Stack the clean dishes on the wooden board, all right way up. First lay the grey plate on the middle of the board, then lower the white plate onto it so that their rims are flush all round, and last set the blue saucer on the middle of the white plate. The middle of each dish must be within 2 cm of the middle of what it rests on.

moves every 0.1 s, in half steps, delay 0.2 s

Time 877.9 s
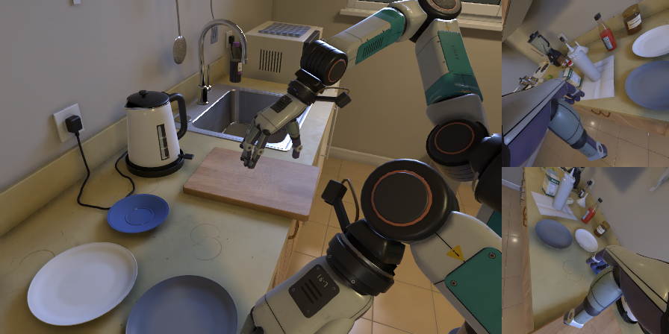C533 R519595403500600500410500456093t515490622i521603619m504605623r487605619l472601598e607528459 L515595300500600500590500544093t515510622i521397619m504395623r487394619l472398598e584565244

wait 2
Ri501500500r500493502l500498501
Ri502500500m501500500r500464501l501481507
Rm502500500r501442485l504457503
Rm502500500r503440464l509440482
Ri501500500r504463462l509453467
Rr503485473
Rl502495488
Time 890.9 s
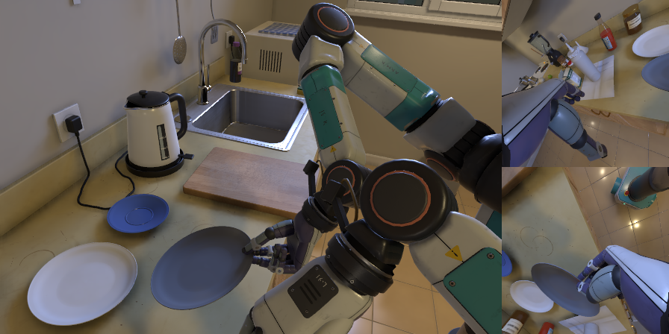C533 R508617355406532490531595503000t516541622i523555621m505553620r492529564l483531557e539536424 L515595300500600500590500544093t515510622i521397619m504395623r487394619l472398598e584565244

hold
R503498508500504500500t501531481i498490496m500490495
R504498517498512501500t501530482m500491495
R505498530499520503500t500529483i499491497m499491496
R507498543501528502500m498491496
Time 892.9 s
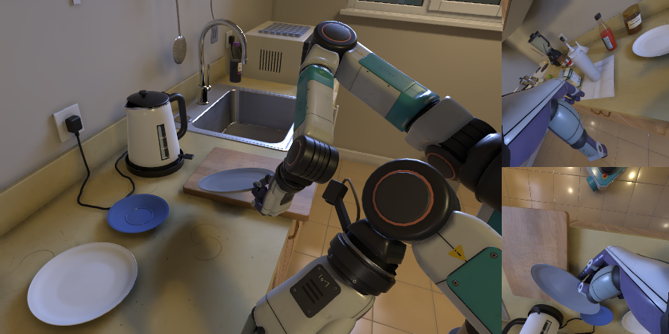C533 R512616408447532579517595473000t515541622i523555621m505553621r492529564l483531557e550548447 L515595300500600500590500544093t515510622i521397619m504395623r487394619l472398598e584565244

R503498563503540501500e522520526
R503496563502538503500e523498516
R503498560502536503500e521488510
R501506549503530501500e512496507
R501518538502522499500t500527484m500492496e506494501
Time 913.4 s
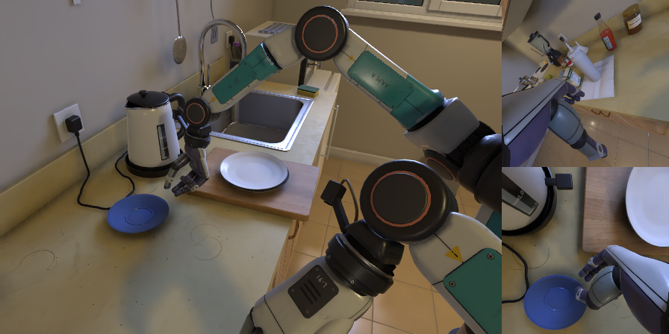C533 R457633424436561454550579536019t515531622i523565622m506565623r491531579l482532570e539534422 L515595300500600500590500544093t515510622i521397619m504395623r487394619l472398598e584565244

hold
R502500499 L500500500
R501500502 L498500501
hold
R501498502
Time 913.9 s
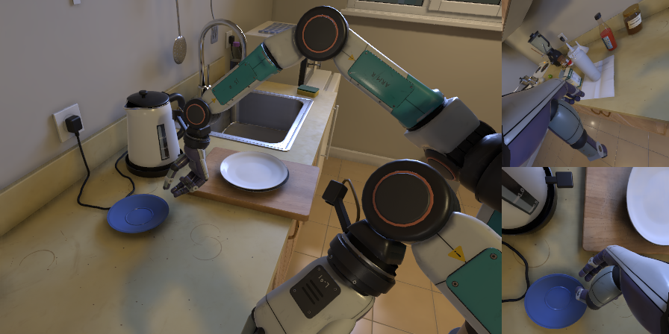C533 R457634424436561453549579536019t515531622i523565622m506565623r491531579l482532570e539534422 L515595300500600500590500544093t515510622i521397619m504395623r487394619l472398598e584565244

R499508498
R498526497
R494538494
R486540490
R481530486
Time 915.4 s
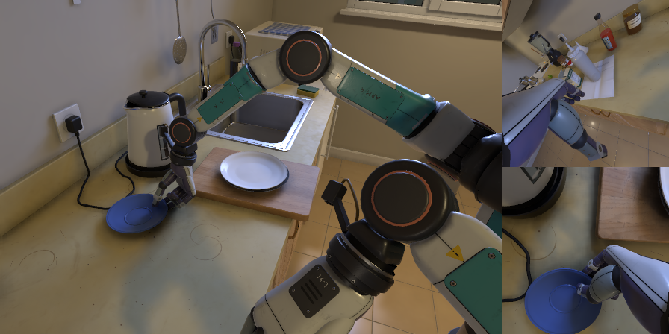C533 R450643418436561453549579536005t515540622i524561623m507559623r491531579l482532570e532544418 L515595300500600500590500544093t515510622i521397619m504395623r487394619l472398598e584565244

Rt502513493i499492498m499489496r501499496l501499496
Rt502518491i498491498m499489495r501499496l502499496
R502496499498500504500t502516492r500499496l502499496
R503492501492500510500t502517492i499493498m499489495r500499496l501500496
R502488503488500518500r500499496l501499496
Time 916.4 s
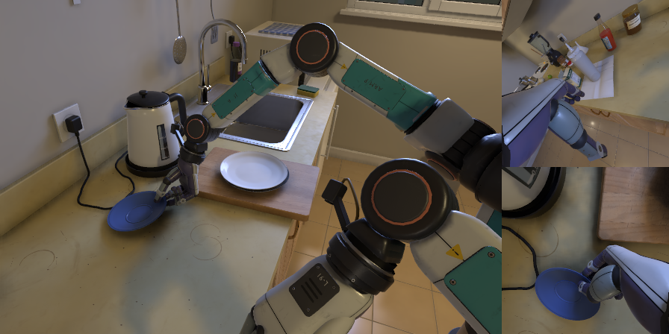C533 R450639419426539446532592523000t516543621i523556622m505555622r492529570l484530560e543546437 L515595300500600500590500544093t515510622i521397619m504395623r487394619l472398598e584565244

R503478501479500530500t501519490m500492496r500500496l500500498
R501470502481500526500
R502464499486500519500
R503458501492500510500t501520490r500500497
R503464501
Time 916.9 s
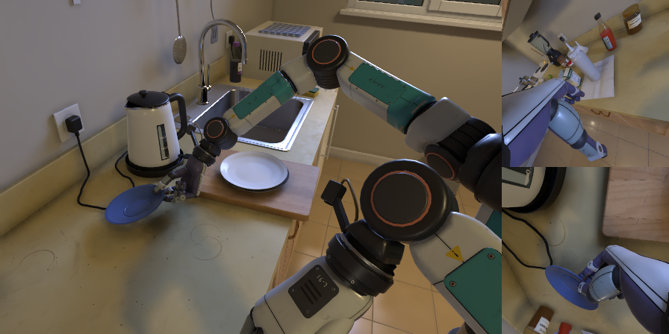C533 R450632418419509441507600505000t516542622i523556622m505554622r492528566l484531556e555557454 L515595300500600500590500544093t515510622i521397619m504395623r487394619l472398598e584565244

hold
R500496500
hold
hold
R512490507498496501500
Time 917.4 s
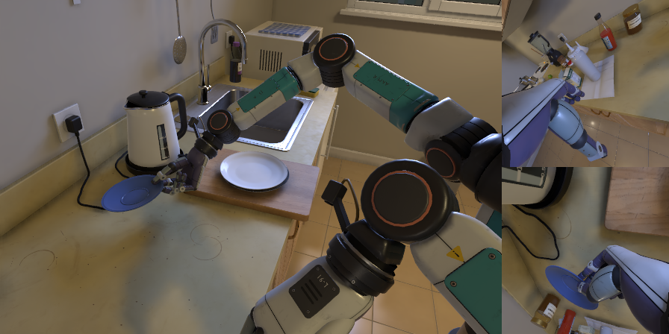C533 R450626418419506441505600503000t516542622i523556622m505554622r492528565l484531556e556555455 L515595300500600500590500544093t515510622i521397619m504395623r487394619l472398598e584565244

R523482516498492501500
R538474530499486503500
R554470543501480502500
R568476556500476500500
R577486564500472500500t500520490r500501498
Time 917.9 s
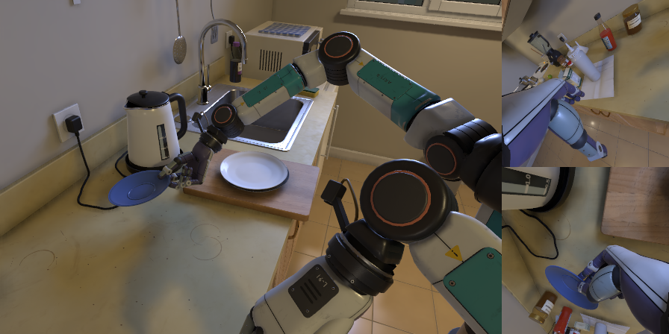C533 R456622423424505435504600504000t516542622i523556622m505554622r492528565l484531556e564553459 L515595300500600500590500544093t515510622i521397619m504395623r487394619l472398598e584565244

R582494568498470501500
R583496570498468501500e533488510
R586498570500468500500e526490507
R586496570501470502500e522496507
R585496569499470503500 L501498502
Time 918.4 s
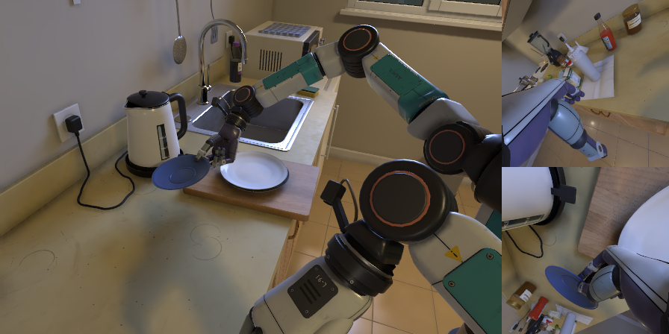C533 R478620440444505417503600504000t516542622i523556622m505554622r492529564l483531556e575550463 L515595300500600500590500544093t515510622i521397619m504395623r487394619l472398598e584565244

R583498570498468501500
R583500570500468500500
R584500567500470500500
R578502561500472500500
R567512552500474500500
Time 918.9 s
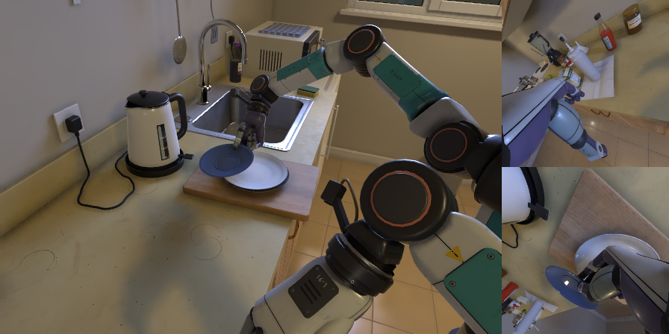C533 R502620459469506405501600505000t516542622i523556622m505554622r492529564l483531556e579552465 L515595300500600500590500544093t515510622i521397619m504395623r487394619l472398598e584566244

R542526532502482499500
R518532512506492498500
R504522502518498498500t499520490
R502508499528498496500
R502500499534500494500 L502498499
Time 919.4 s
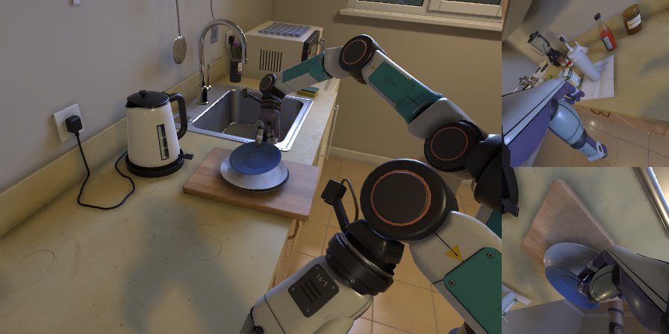C533 R514626468484510402501600510000t515542622i523556622m505554622r492529564l483531556e577555466 L515595300500600500590500544093t515510622i521397619m504395623r487394619l472398598e584566244

R502502499536500493500
R502502499536500493500
R498502497536500493500 L499500498
R497500495537500495500e489442469 L501500497
R499502496537500495500
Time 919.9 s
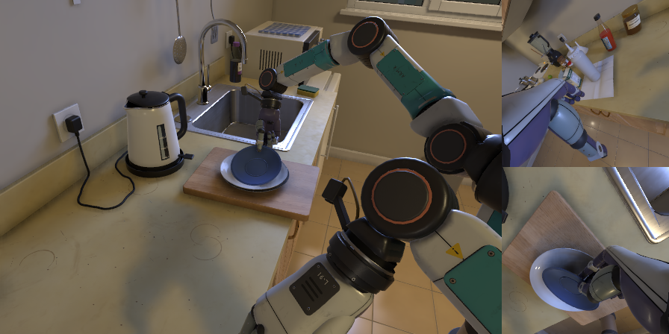C533 R515628469486542410506591541000t515543621i523556621m505555622r492529564l483531556e579541462 L515595300500600500590500544093t515510622i521397619m504395623r487394619l472398598e584566244

R500502496534502494500
R500502496530502495500
R501502497524500496500
R502502499517500496500 L500498500
R503500501509500499500
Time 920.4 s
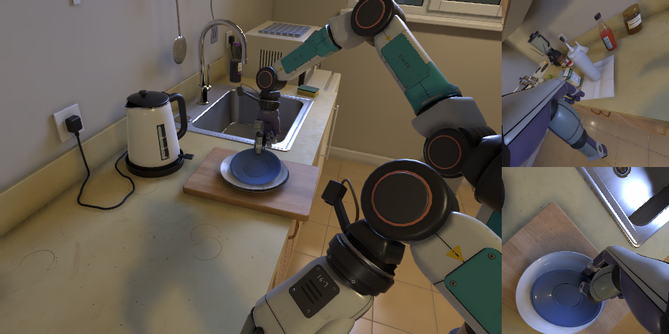C533 R514630468489568428510573568000t514544621i523556621m505556623r492529564l483531556e575529452 L515595300500600500590500544093t515510622i521397619m504395623r487394619l472398598e584566244

R503500501504500500500
hold
hold
Rt501517491i499493498m500489495
hold
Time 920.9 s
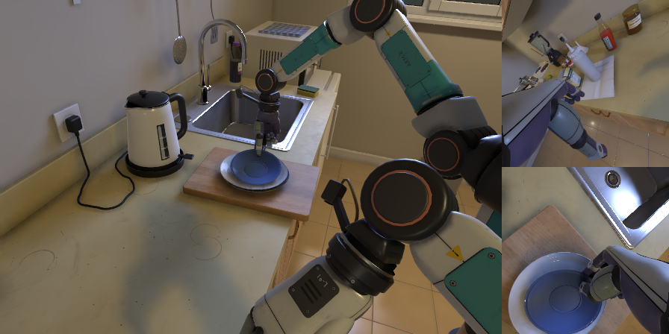C533 R514631468489573433511568572000t514544621i523556622m505556623r492529564l483531556e574527451 L515595300500600500590500544093t515510622i521397619m504395623r487394619l472398598e584565244

hold
hold
hold
L500500500
R503500501 L498500501
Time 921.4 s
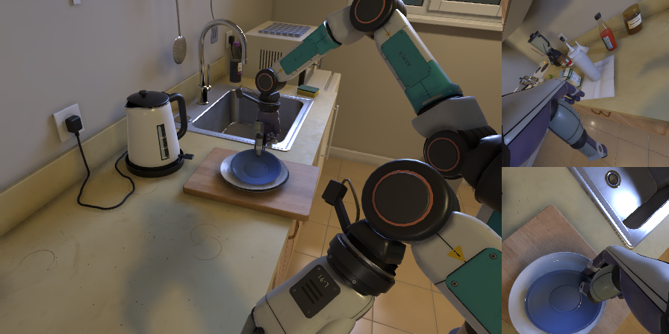C533 R514631468489573432511568572000t514544620i523556621m506556623r492529564l483531556e574527451 L516595300500600500590500544093t515510622i521397619m504395623r487394619l472398598e584565244

hold
hold
hold
Rt501509497i499496499m500495498r500500499
Rt501500500i500501500m500499500r500500501l501500500
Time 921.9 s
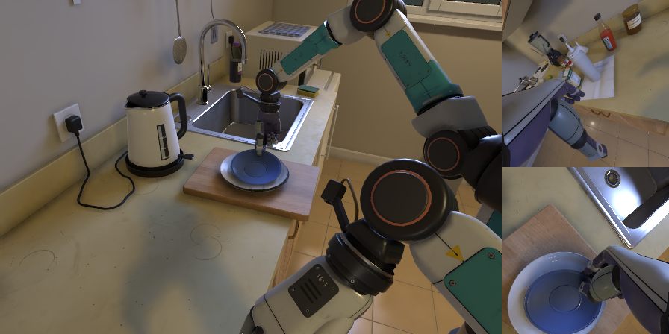C533 R514631468489573432511568572000t514544621i523556621m506556623r492529564l483531556e574527451 L515595300500600500590500544093t515510622i521397619m504395623r487394619l472398598e584566244

Rt500499500m500501500r499500500l499500500
Rr500500499l499500500
Rt499500499i500501500m500501499r500500499l500500501
Rt499499499l501500500
Rt500495500i500505501m500505500r500500501l501500501
Rt500493501i500505501m500504500r499501506l500499505
Rt501494501i500505501l499501507
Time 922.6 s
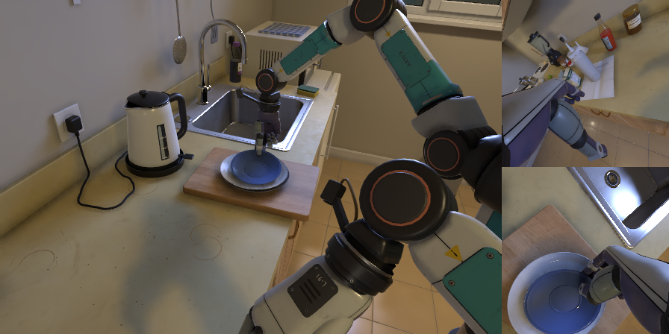C533 R514631468489573433511568572004t514540620i523560622m506559623r492529564l483531556e574527451 L515595300500600500590500544093t515510622i521397619m504395623r487394619l472398598e584566244

Rl499501510
R500498504t501498501m500499500r500501507l500501508
R501496513i500499500r500502507l500501505
R504494521i500498500r500501504l500502504
R506492524i500498500r500501502l500501502
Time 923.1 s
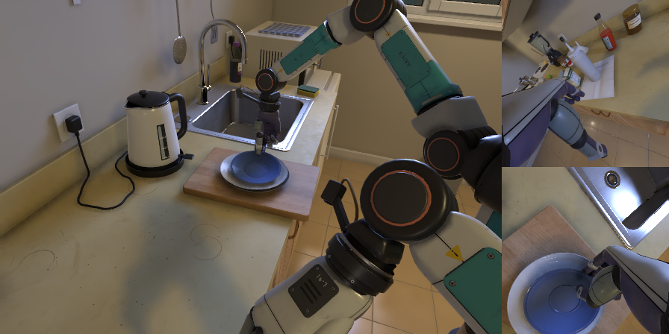C533 R514631469490573433511568572015t515534622i524565623m506562623r492530575l482531567e574527451 L515595300500600500590500544093t515510622i521397619m504395623r487394619l472398598e584566244

R507484529498500501500i500498500m500499499r500500501l500501502
R507470533496500500500
R506454534493500500500
R504438536489500502500
R505428537488500503500t500496500i500503500m500504500
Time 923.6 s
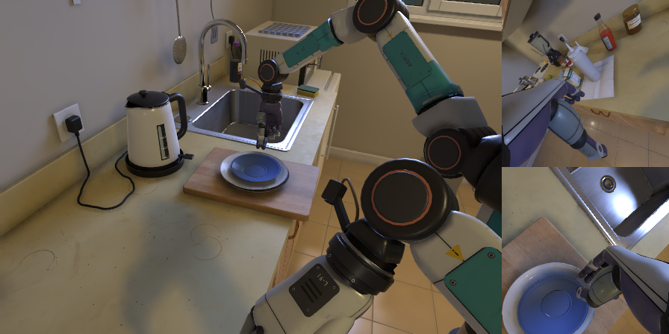C533 R516624478489571430511570570013t515534622i524562623m506561623r492531578l482533570e577529454 L515595300500600500590500544093t515510622i521397619m504395623r487394619l472398598e584566244

R508426538487500501500t500493500i500506500m500507500
R507434533488498500500t500490499i500511500m500510500e504506507
R507448526491498501500t500492500m500508500e499506506
R505466518494500502500i500504499
R502482511
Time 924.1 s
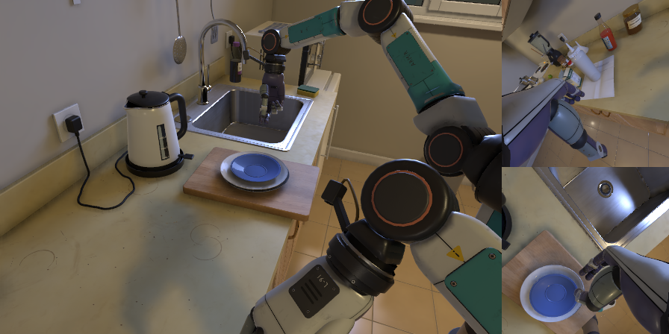C533 R517606487489563423510578562032t515525622i524572624m506571623r492531578l482533570e580530456 L515595300500600500590500544093t515510622i521397619m504395623r487394619l472398598e584565244

R500492504498500501500
hold
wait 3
R499500498
hold
hold
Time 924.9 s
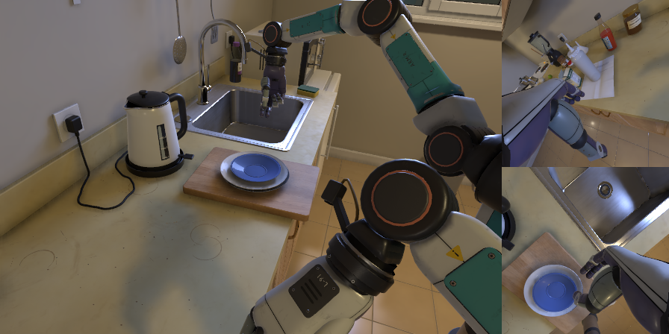C533 R517603488488562422509579561035t515523622i524572623m506573623r492531578l482533570e580531456 L515595300500600500590500544093t515510622i521397619m504395623r487394619l472398598e584565244

hold
hold
hold
hold
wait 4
L503498501
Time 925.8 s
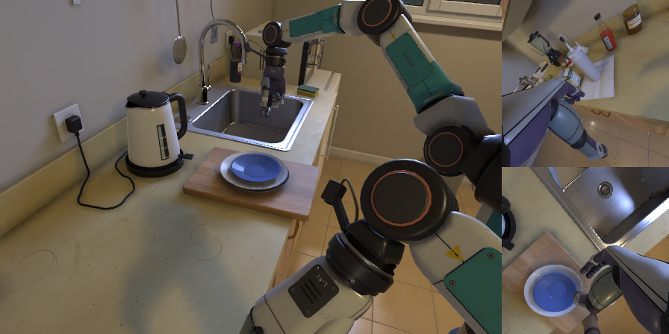C533 R517603488488562422509579561035t515523622i524572623m506573623r492531578l482533570e580531456 L515595300500600500590500544093t515510622i521397619m504395623r487394619l472398598e584565244

hold
hold
hold
hold
hold
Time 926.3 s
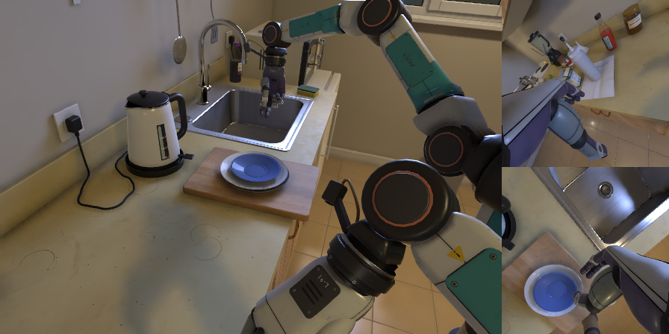C533 R517603488488562422509579561035t515523622i524572623m506573623r492531578l482533570e580531456 L515595300500600500590500544093t515510622i521397619m504395623r487394619l472398598e584565244

hold
R500500500
done
